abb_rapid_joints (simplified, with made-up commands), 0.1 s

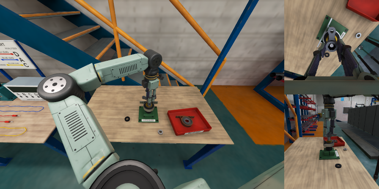R joints -29 107 80 109 71 93 -1, 624 -216 182, 0 0 -100, -99 -15 0, 34. Torso joints 590. Base. Camera 235 -28 601, 69 -25 -68, -34 -94 0
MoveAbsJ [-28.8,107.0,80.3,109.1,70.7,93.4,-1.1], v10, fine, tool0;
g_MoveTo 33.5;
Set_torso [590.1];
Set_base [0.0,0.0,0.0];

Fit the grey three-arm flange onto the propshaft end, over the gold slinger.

MoveAbsJ [-28.9,106.8,80.4,109.4,70.8,93.2,-1.3], v20, fine, tool0;
g_MoveTo 20.9;
Set_torso [591.0];
